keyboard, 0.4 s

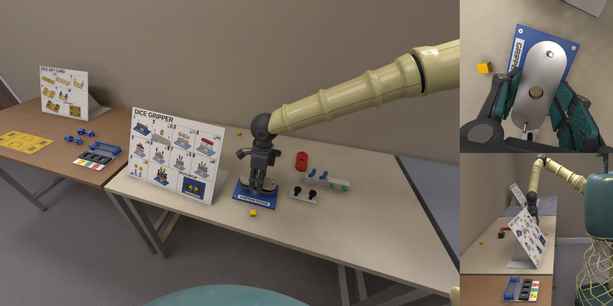R 106 523 460, 1 100 0, 31 0 95, 51. Base. Camera 606, 0 65 76, 100 0 0

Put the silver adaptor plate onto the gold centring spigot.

> f11 x8
